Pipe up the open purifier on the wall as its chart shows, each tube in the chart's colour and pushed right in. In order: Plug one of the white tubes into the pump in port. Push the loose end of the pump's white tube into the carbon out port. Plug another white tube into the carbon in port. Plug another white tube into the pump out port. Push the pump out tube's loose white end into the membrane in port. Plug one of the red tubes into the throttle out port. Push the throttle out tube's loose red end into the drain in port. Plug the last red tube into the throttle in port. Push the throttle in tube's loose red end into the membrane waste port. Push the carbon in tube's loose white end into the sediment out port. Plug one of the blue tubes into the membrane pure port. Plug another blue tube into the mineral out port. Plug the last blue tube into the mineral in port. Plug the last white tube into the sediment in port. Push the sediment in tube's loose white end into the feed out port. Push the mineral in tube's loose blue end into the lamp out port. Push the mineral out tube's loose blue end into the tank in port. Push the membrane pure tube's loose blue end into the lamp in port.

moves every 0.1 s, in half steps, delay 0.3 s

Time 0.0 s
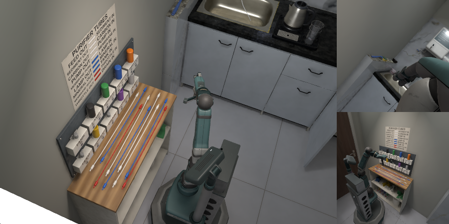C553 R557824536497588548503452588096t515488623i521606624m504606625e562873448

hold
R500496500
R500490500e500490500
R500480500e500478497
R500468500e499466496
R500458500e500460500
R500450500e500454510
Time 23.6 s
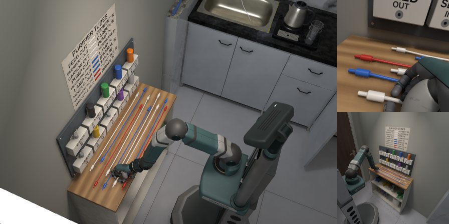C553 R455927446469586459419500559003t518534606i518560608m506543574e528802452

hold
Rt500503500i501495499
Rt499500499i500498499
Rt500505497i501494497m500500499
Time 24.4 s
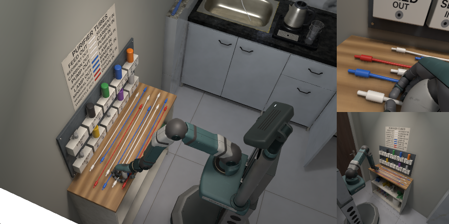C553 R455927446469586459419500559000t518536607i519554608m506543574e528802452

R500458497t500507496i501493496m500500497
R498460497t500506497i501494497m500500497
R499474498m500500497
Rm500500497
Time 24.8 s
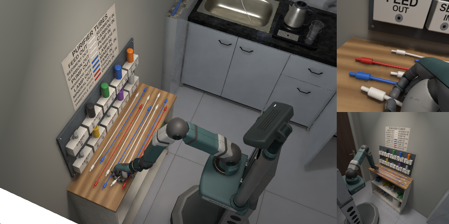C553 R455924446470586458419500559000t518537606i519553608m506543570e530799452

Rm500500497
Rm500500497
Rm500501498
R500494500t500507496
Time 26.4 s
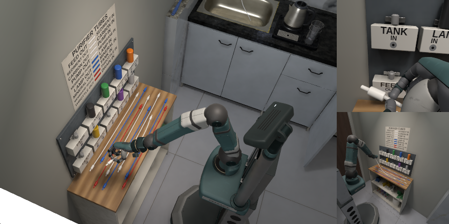C553 R454861444453576456422488562000t518537606i519553608m506545563e568770451

R508370514493506511500
R512370521491508507500t502518489
R518374529489512506500
R524378540488514504500
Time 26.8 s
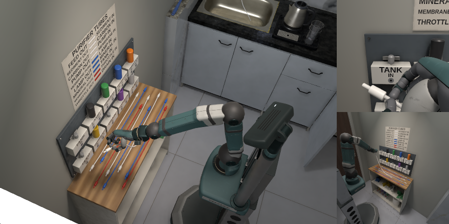C553 R455832445446571455425484564000t518538606i519552608m506545563e584765450

R531384552486518501500
R537390563483522498500t501514491i503486491
R543398571482526496500t501511494i502490494m500501499
R546408578481528495500t501513493i503488493
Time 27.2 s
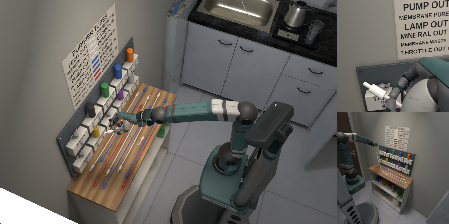C553 R459805452439565455432487573000t518538606i519553608m506545563e597764450

R551424577479528493500t501515491i503486491
R554444572479528489500t501516490i503485490
R556464565479528486500t502518488i504484488
R555482561479528483500m500499501
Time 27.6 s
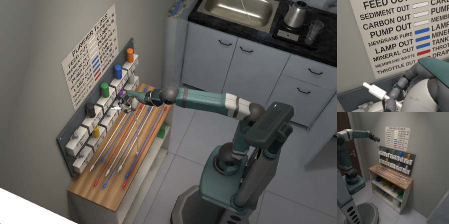C553 R468784467432560458447501585000t518538606i519553608m506546562e606764449

R553496555478526482500
R554508549480526480500t502518489
R553516545480524480500
R553522545478526479500
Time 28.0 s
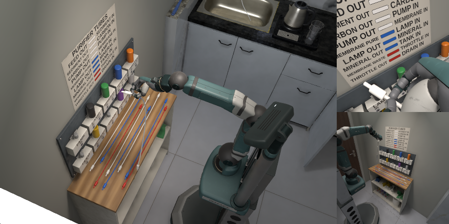C553 R479777480430561462467519592000t518538606i519552608m506545562e609764447

R554528546478526479500
R554534546481526479500
R556548552482526481500
R557562557482528481500
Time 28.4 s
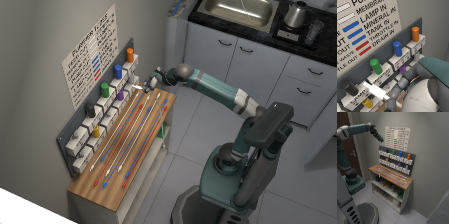C553 R491780489432565465489537592000t518538606i519553608m507545563e609765445

R554580562486526483500
R552598566490522485500
R543610565495516491500
R535616561499512493500
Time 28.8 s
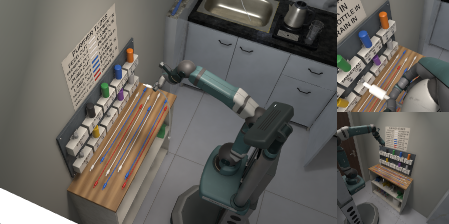C553 R502792500435570470513549586000t518538606i519553608m507545563e609765444

R531618559502508493500
R531620559503506495500
R531618559505506496500
R531618559505506496500
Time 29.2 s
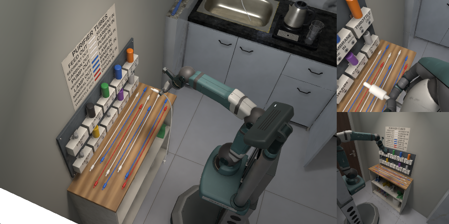C553 R510815512437573475526551582000t518538606i519553608m507545563e608765443

R530618558503506495500
R530618558502506496500
R530618558502506496500
R529618559503504495500
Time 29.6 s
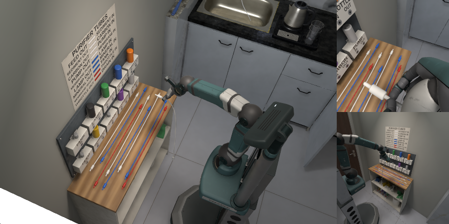C553 R516841524438576479530548582000t518538606i519553608m507545563e602764447

R519618564
R510614568502502496500
R493606572
R477594574503500498500
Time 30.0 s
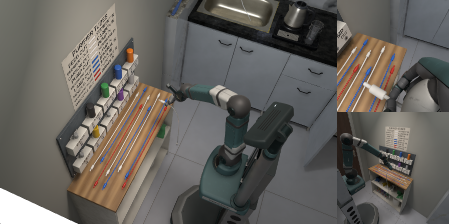C553 R521867536440578482535546582000t518538606i519553608m507545563e592765459

R461578577503496498500
R445562576
R431548574503496500500
R423538573503496500500
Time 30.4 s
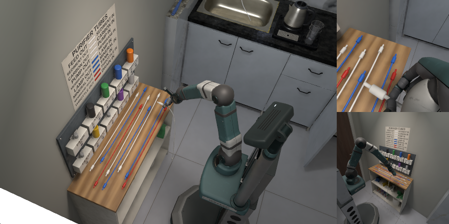C553 R518888550442579482536544582000t518538606i519553608m507545563e578772480

R419532571501496502500
R419530569501496502500
R425524557501494502500
R432514543501494502500
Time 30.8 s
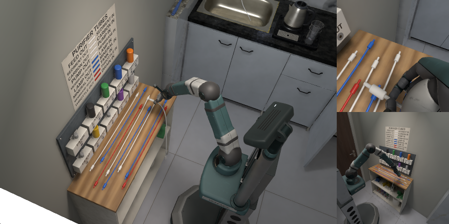C553 R503898566443580481533544583000t518538606i519553608m507545563e566785495

R441506531501496502500
R450502524501496502500
R467500513
Rt502517490i504485490
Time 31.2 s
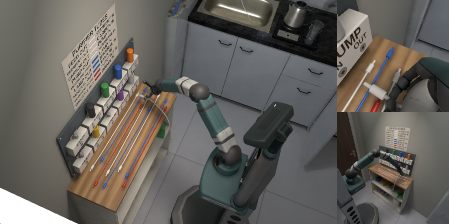C553 R488903576444580479530544584000t518538606i519553608m507545563e557798504

Rt501513493i503488493m500501499
Rt501508496i502492496
Ri502492495
Rt500509495
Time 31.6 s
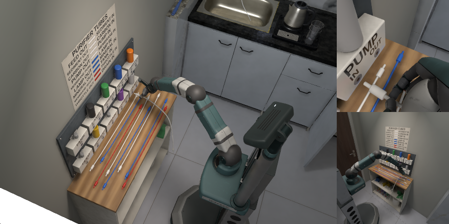C553 R482903579444580478529544585000t518538606i519553608m507545563e554804506

hold
Rm500500501
hold
Ri495493495
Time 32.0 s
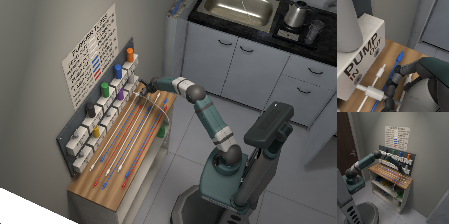C553 R482903579444580478529544585000t521537607i525552608m506546562e554804506

hold
Ri497492495
R500502503
R499510508
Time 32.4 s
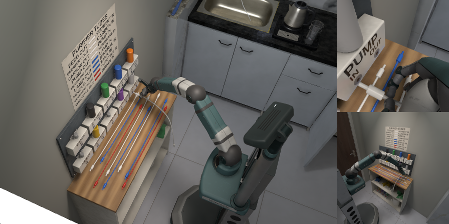C553 R482903579444580478529544585000t519537607i521553608m506546563e554804506

R500520513
R500524516
R498520514
R499510508
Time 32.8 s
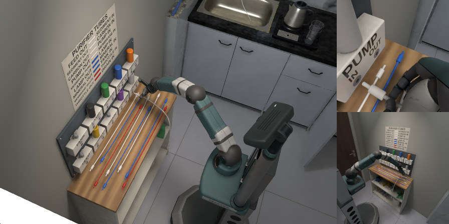C553 R482905580444580478529544585000t518537607i519553608m506546563e553805506

hold
R500500500
hold
hold
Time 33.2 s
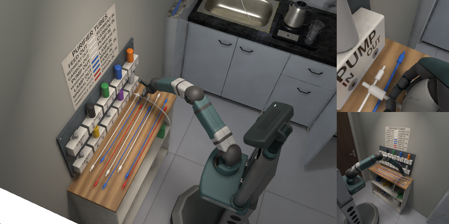C553 R482908582444580478529544585000t518537607i519553608m506546563e552808508

hold
R502498499
R499490496
R498482491
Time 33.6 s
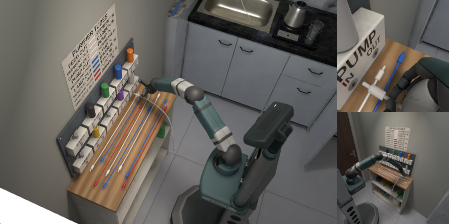C553 R482908582444580479529544585000t518537607i519553608m506546563e552809508

R497478487
R497478487
hold
R499496498
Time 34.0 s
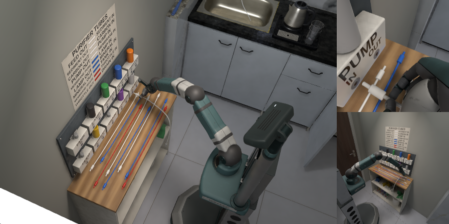C553 R482906581444580478529544585000t518537607i519553608m506546563e553807508

hold
hold
hold
hold
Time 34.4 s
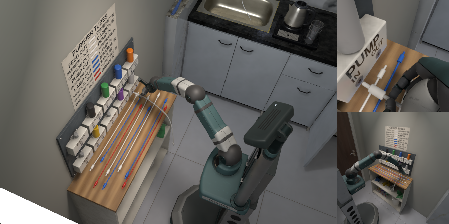C553 R481904579443580478529544585000t518537607i519553608m506546563e553805506

hold
hold
R498500501
R497500502
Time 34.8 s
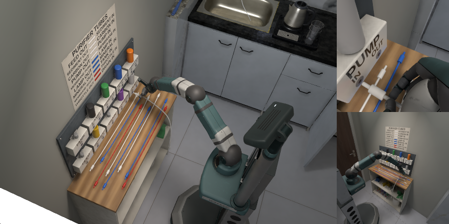C553 R481904579443580478529544585000t518537607i519553608m506546563e553805506

R492500503
R491500505
R492500506
R495498507
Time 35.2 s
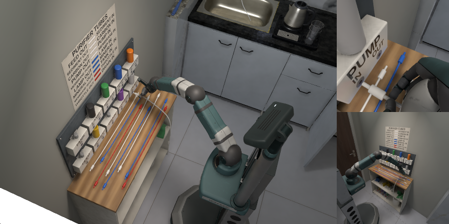C553 R481904580443580478529544585000t518537607i519553608m506546563e553805506

R494498505
R492498503i502491494
R492500503t501512493i503489493
Rt501514492i503487492
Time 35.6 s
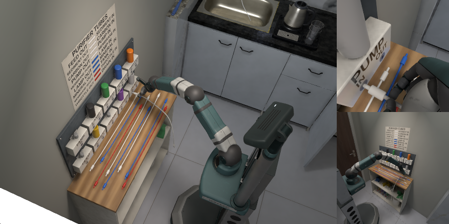C553 R479903581443580478529544585000t518537607i519553608m506546563e552807507

Rt501515491i503486491
Rt502517490i504484489
Rt502518488i504483488
hold
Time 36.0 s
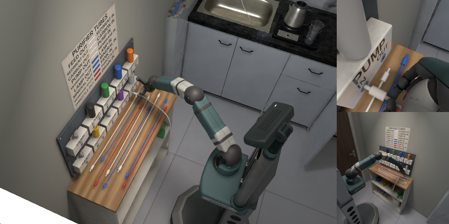C553 R479904581443579478529544585000t518538607i519553608m506546563e552807507

hold
Rt502518489i504484489
R492498503t502517489
R489498506
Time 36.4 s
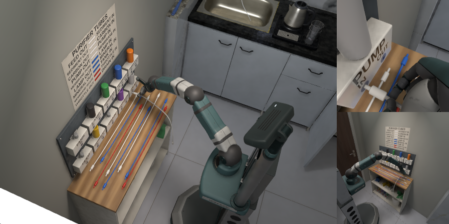C553 R479904581443579478529544585000t518538606i519552608m506546563e552807507

R487500506t502517490
R485500507i503485490
R485500507500500500500
R482498506
